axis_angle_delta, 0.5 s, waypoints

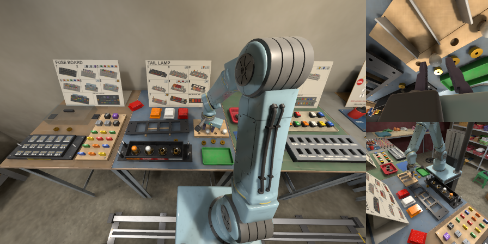R 460 68 58, 0 0 -100, -41 -91 0, 35. Base. Camera 18 186 615, 66 1 -76, 2 -100 0

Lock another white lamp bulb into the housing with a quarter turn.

position: -0.1 -0.3 -1.6; rotation: -0.02 -0.51 -0.86 0.1; gripper: 1.2
